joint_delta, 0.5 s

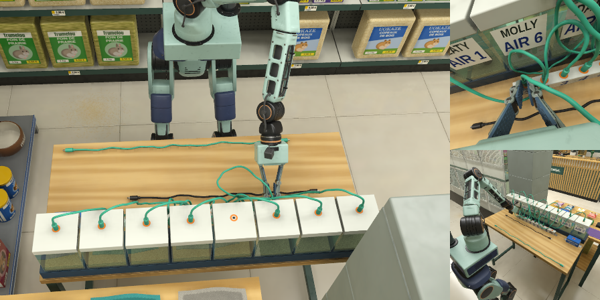R joints -55 55 -36 107 -7 -13 49, 648 211 865, 70 1 -71, 1 -100 -1, 12. Torso joints 373. Camera 1407 -89 2280, -56 10 -82, 9 99 6

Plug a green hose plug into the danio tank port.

R483486487519506496497512
